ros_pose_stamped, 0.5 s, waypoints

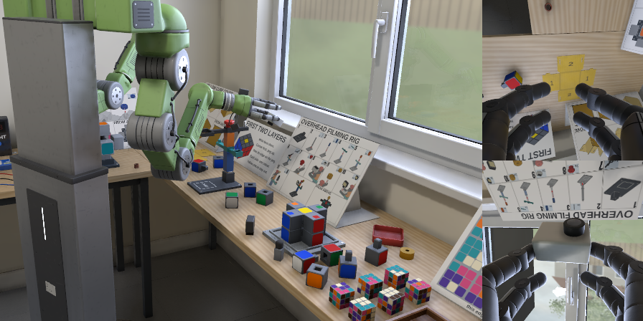R 560 -242 331, 73 -65 -21, 66 75 -4, 53, tips 18 -34 147, 18 35 147, -18 28 146, -18 -27 146. L 565 327 310, 33 9 -94, 42 88 24, 26, tips 19 21 146, 18 -21 146, -18 -21 147, -18 21 146. Base. Camera -825 -1107 680, 77 56 -31, 59 -81 3
right_pose: {position: {x: 0.5599, y: -0.2422, z: 0.3306}, orientation: {x: 0.262, y: 0.732, z: -0.233, w: 0.584}}
right_gripper: {position: 0.0526}
right_thumb: {thumb_x: 0.0184, thumb_y: -0.0337, thumb_z: 0.1469}
right_index: {index_x: 0.0184, index_y: 0.0349, index_z: 0.1472}
right_middle: {middle_x: -0.0184, middle_y: 0.0280, middle_z: 0.1459}
right_ring: {ring_x: -0.0184, ring_y: -0.0271, ring_z: 0.1458}
left_pose: {position: {x: 0.5651, y: 0.3271, z: 0.3095}, orientation: {x: 0.235, y: 0.956, z: 0.086, w: 0.151}}
left_gripper: {position: 0.0264}
left_thumb: {thumb_x: 0.0186, thumb_y: 0.0210, thumb_z: 0.1461}
left_index: {index_x: 0.0184, index_y: -0.0213, index_z: 0.1465}
left_middle: {middle_x: -0.0184, middle_y: -0.0213, middle_z: 0.1467}
left_ring: {ring_x: -0.0184, ring_y: 0.0208, ring_z: 0.1462}
base: {forward: 0.0000, left: 0.0000, turn_left: 0.000}

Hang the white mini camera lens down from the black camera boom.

right_pose: {position: {x: 0.5507, y: -0.1197, z: 0.3627}, orientation: {x: 0.232, y: 0.661, z: -0.245, w: 0.671}}
right_gripper: {position: 0.0367}
right_thumb: {thumb_x: 0.0184, thumb_y: -0.0271, thumb_z: 0.1459}
right_index: {index_x: 0.0194, index_y: 0.0246, index_z: 0.1451}
right_middle: {middle_x: -0.0184, middle_y: 0.0255, middle_z: 0.1452}
right_ring: {ring_x: -0.0184, ring_y: -0.0247, ring_z: 0.1451}
left_pose: {position: {x: 0.5652, y: 0.3274, z: 0.3094}, orientation: {x: 0.235, y: 0.956, z: 0.086, w: 0.152}}
left_thumb: {thumb_x: 0.0186, thumb_y: 0.0214, thumb_z: 0.1456}
left_index: {index_x: 0.0184, index_y: -0.0213, index_z: 0.1470}
left_middle: {middle_x: -0.0184, middle_y: -0.0212, middle_z: 0.1467}
left_ring: {ring_x: -0.0184, ring_y: 0.0206, ring_z: 0.1458}
base: {forward: 0.0000, left: -0.0002, turn_left: 0.000}
